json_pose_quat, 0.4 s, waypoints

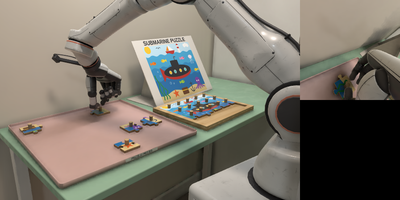R 749 137 28, -1 0 -100, 59 -81 -1, 10, tips 24 44 155, 25 89 156, 9 61 105, -14 57 94, -30 56 84. Base. Camera -204 538 374, 80 -53 -30, -55 -83 -1
{"arm": {"position": [0.749, 0.137, 0.028], "rotation": [0.002, -0.950, -0.312, 0.003], "gripper": 0.010, "thumb": [0.024, 0.044, 0.155], "index": [0.025, 0.089, 0.156], "middle": [0.009, 0.061, 0.105], "ring": [-0.014, 0.057, 0.094], "little": [-0.030, 0.056, 0.084]}, "base": [0.000, 0.000, 0.000]}

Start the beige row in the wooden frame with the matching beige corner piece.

{"arm": {"position": [0.749, 0.135, 0.010], "index": [0.025, 0.088, 0.156], "middle": [0.009, 0.061, 0.106]}}
